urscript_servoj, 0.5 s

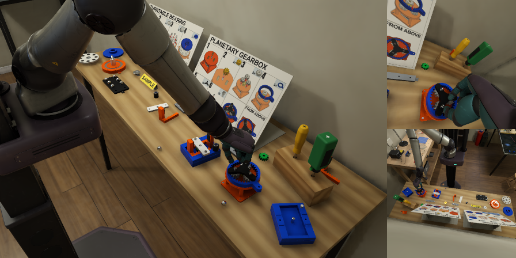R joints 72 55 37 114 37 -22 -67, 449 -286 124, 0 0 -100, 87 -50 0, 6, tips 15 32 124, 16 62 125, 7 43 72, -10 41 63, -21 39 58. Torso joints 855. Base. Camera -17 -722 762, 44 62 -64, 82 -58 0
servoj([1.2500, 0.9553, 0.6436, 1.9839, 0.6470, -0.3876, -1.1659])
rq_move(240)
set_thumb([0.015, 0.032, 0.124])
set_index([0.016, 0.062, 0.125])
set_middle([0.007, 0.043, 0.072])
set_ring([-0.010, 0.041, 0.063])
set_little([-0.021, 0.039, 0.058])
set_torso([0.855])
set_base([0.000, 0.000, 0.0000])

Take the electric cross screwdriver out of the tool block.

servoj([1.2478, 0.9483, 0.6415, 1.9853, 0.6530, -0.3820, -1.1668])
rq_move(221)
set_thumb([0.014, 0.026, 0.126])
set_index([0.015, 0.069, 0.127])
set_middle([0.006, 0.044, 0.078])
set_ring([-0.010, 0.040, 0.065])
set_little([-0.021, 0.039, 0.060])
